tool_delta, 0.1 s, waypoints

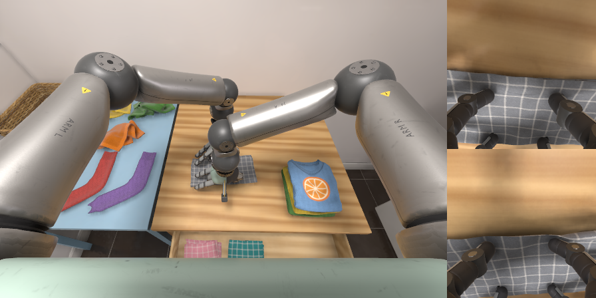R 3 632 302, -1 98 19, -100 0 -6, 57, tips 0 -38 145, 23 102 129, 0 37 147, -23 101 131. L -5 631 394, 0 98 -20, 100 1 7, 58, tips 0 39 145, 23 -102 130, 0 -37 147, -23 -102 130. Base. Head 0 54. Camera 1450, 0 82 58, 100 0 0

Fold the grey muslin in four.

R500499503499500500486t500509499i500500500m500491500r500502498 L500499504499500500485t500491500i500500500m500509500r500501500 B500499500 E500500
